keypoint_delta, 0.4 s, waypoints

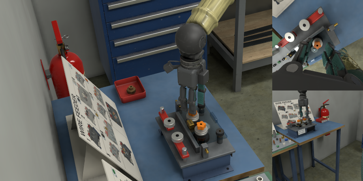R 85 840 1005, 0 100 -1, 57 1 82, 43. Camera 1009, -7 61 79, 99 11 0

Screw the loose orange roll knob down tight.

R544450533464499443542499556
